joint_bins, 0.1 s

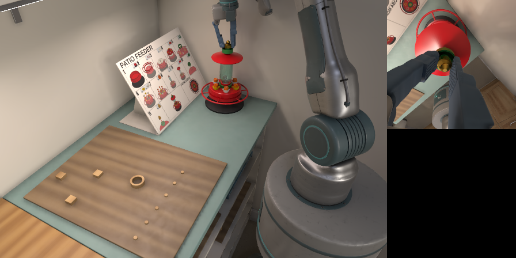R joints 38 27 81 -6 76 -156, 468 -377 268, -11 -5 -99, -86 -49 12, 24. Torso joints 180. Base. Camera 64 645 694, 39 -69 -61, -88 -48 -1

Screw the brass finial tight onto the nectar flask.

128 128 127 130 130 160 39 128 128 128 128
